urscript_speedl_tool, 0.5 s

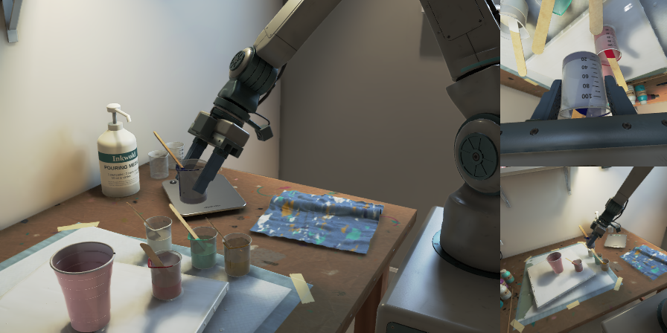R -103 365 875, -49 80 -36, 58 -1 -81, 52. Camera 562, 0 36 93, 100 0 0

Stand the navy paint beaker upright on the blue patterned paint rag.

speedl(in_tool([0.204, -0.037, -0.099, 0.42, -0.02, 0.55]), a=5)
rq_move(139)
